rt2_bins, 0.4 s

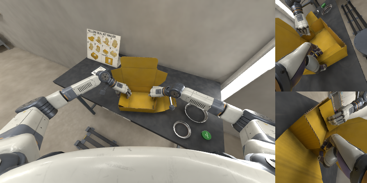R 522 -127 46, 46 -2 -89, 7 100 1, 0, tips 17 36 105, 20 51 107, 7 46 63, -10 43 56, -22 42 51. L 502 107 59, 3 1 -100, 8 100 1, 41, tips 16 -22 125, 21 -77 125, 4 -79 125, -12 -74 121, -28 -72 109. Base. Head 0 54. Camera 116 -2 647, 60 0 -80, 0 -100 0

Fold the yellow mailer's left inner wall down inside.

0 128 128 128 128 128 128 255 128 128 128 128 128 128 128 128 128 128 128 128 128 128 128 128 129 128 129 128 128 185 128 128 128 128 128 128 128 128 128 128 127 128 128 128 128 128 128 128 128 128
